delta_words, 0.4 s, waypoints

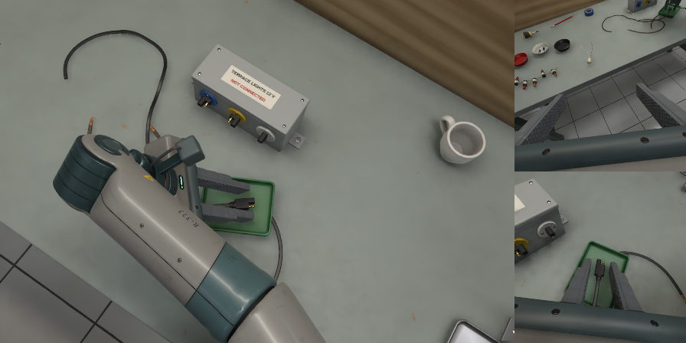R 24 717 200, 64 76 10, 16 0 -99, 33. L -704 533 174, 59 65 48, 62 1 -78, 128. Camera 1564, 6 94 33, 100 -7 0

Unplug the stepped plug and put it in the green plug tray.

R left 2 up 11 tipaway 0 open 3 L right 0 tipaway 0
